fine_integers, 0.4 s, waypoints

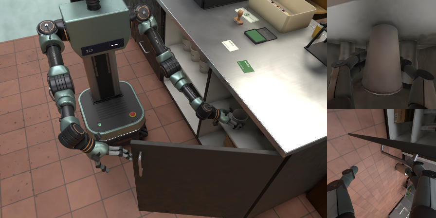R 766 -129 754, 27 56 -78, 15 78 61, 109, tips 0 -63 146, 12 63 147, -12 63 147. L 649 591 555, 26 88 -41, -96 29 0, 64, tips 0 44 146, 12 -37 147, -12 -38 147. Camera 1344 -199 1758, -59 27 -76, 40 92 2
76589,-12900,75417,3459,27601,9149,10933,0,-6347,14550,1151,6297,14673,-1152,6297,14673,64904,59130,55517,-12441,16730,8102,6400,0,4378,14579,1151,-3692,14697,-1152,-3772,14663

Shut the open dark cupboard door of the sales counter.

76960,-10132,77001,3419,27283,9682,11000,0,-6383,14611,1152,6339,14699,-1152,6339,14699,65128,59156,54920,-12598,16665,8188,6110,0,4226,14581,1151,-3643,14710,-1151,-3610,14654
